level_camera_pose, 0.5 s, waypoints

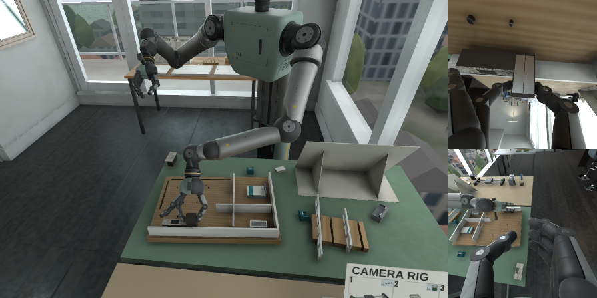R -345 450 1033, 4 52 -85, -100 0 -4, 19, tips 0 -19 145, 23 18 147, 0 18 147, -23 17 147. L -143 765 621, -4 73 -68, 100 1 -5, 30, tips 0 26 145, 23 -100 132, 0 -22 146, -23 -101 130. Base. Camera 868, -2 59 81, 100 3 0
R414613508504552415400500496019t500500500i500500500m500500500r500500500 L464691405496573432600501495030t500500500i500500500m500500500r500500500 B500500500

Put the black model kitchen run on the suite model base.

R414613508504553415400500496019 L464692405496569428600501496015t500483494m500524491r500499499
